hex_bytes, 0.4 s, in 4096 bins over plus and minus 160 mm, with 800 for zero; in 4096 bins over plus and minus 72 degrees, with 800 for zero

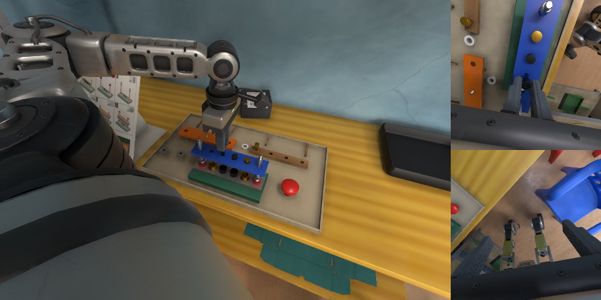R 337 177 58, 0 100 0, 60 0 -80, 110. L -6 362 391, 0 100 0, -39 0 -92, 15. Base. Head 53 45. Camera 508, 0 70 71, 100 0 0

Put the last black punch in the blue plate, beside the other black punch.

8008008008008008000007FF7FF8A1800800800EE1800800800800800
